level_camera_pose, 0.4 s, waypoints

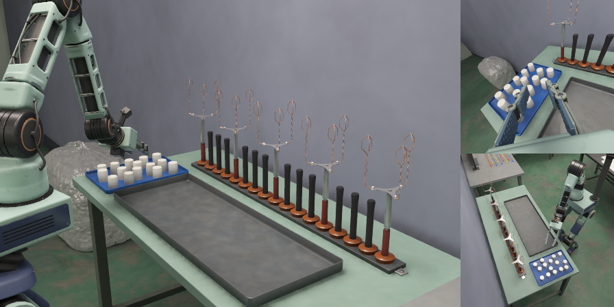R -312 551 1696, 19 51 84, 98 -1 -21, 44. Base. Camera 696, -1 32 95, 100 2 0
R422638674519551584598499479044 B500500500

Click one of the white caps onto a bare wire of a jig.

R401645678515559580598500481044
